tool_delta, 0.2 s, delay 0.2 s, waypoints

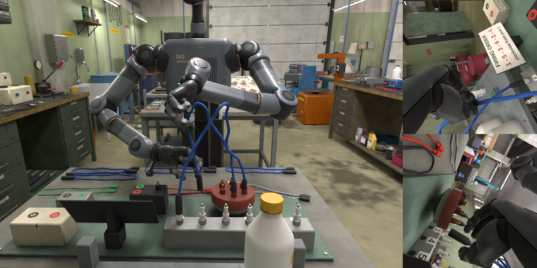R -41 346 751, 38 22 -90, 92 -15 36, 26, tips 17 25 123, 25 68 125, 6 68 124, -13 40 67. L -37 172 670, 38 56 -73, 89 -2 45, 0, tips 17 -40 124, 24 -50 125, 6 -45 121, -14 -43 56. Base. Camera 473, 0 28 96, 100 1 0

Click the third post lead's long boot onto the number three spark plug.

R502516531500500500499t500500500i500499500m500499500r500500499 L500500500500499502500t505463480i498520491m500508495r500500500 B500500500
